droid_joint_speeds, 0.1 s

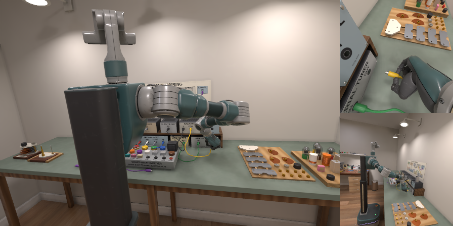R joints 64 56 -90 88 45 -72 156, 591 -347 44, 46 21 -86, -15 -94 -31, 2, tips 17 35 105, 18 58 108, 6 45 61, -10 43 55, -22 42 50. Torso joints 771. Base. Camera -472 -290 529, 96 20 -21, 19 -98 -6

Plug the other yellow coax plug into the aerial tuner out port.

[-0.07, -0.12, 0.07, -0.38, 0.22, 0.41, -0.44, 1.00, 0.000, 0.025, -0.020, 0.005, -0.020, -0.020, 0.000, 0.000, 0.000, 0.000, 0.000, 0.000, 0.000, 0.000, 0.000, 0.000, 0.000, 0.000, 0.00]
